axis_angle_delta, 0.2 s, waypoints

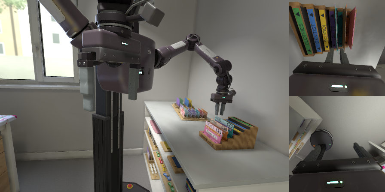R 318 -383 1135, 0 0 -100, 0 -100 0, 110. L 459 377 946, 0 0 -100, -83 -56 0, 20. Base. Camera 523 -589 1198, -53 83 -19, 84 55 4

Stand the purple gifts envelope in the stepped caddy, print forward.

right position: 0.1 0.0 0.0
left position: -1.0 1.3 0.0; rotation: 0.00 0.01 -1.00 9.3
base: 0.0 0.0 0.0
